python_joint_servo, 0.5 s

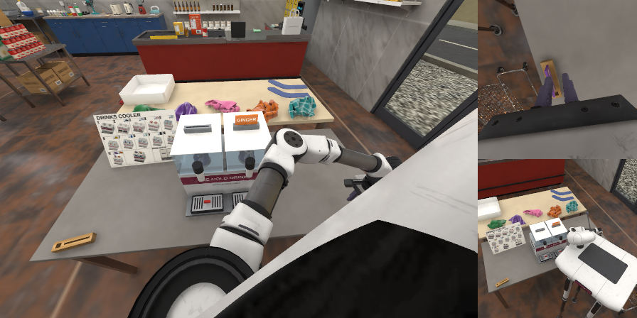R joints 51 93 106 76 84 75 -13, 264 -606 127, 1 0 -100, 92 -39 1, 20. Torso joints 672. Base. Camera 238 -40 742, 58 -34 -74, -51 -86 0
arm.servo_j([0.895, 1.616, 1.850, 1.326, 1.467, 1.316, -0.234])
arm.gripper.move(0.020)
torso.move(0.672)
base.move(0.000, 0.000, 0.000)

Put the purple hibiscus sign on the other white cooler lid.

arm.servo_j([1.038, 1.547, 1.864, 1.160, 1.486, 1.289, -0.222])
